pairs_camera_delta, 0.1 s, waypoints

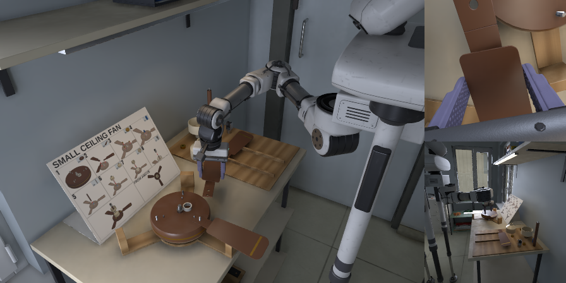R -1 111 1093, 2 83 56, -99 -6 13, 64. Base. Camera 1624, -2 -84 -55

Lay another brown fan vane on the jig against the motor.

position x=-23 y=+22 z=-28 rotation rx=-0.4 ry=-3.3 rz=-2.3 grip=-9 | base forward=+0 left=+0 turn_left=+0.0
